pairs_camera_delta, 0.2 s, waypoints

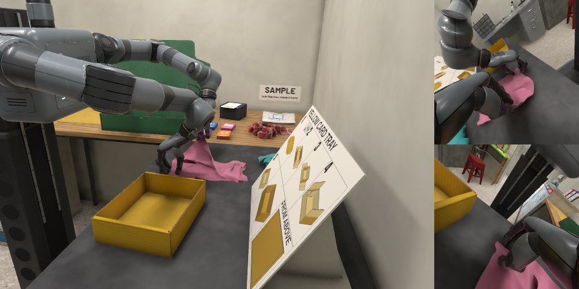R -154 86 977, 0 94 35, -98 -7 19, 23, tips 16 24 124, 25 65 125, 6 64 125, -14 65 121. L -63 -33 1087, -1 93 36, 16 -35 92, 0, tips 16 -38 125, 24 -53 126, 6 -52 125, -13 -47 121. Base. Camera 444, 1 -93 -35

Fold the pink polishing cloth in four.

R: position x=+2 y=+3 z=+1 rotation rx=+0.1 ry=-0.2 rz=+0.4 grip=-10 thumb thumb_x=+1 thumb_y=+6 thumb_z=+0 index index_x=+0 index_y=-5 index_z=+0 middle middle_x=+0 middle_y=-5 middle_z=+0 ring ring_x=+0 ring_y=-4 ring_z=+0 | L: position x=+0 y=+0 z=+0 thumb thumb_x=+2 thumb_y=-17 thumb_z=-6 index index_x=-1 index_y=+11 index_z=-4 middle middle_x=+0 middle_y=+4 middle_z=-2 ring ring_x=+0 ring_y=-1 ring_z=+0 | base forward=+0 left=+0 turn_left=+0.0
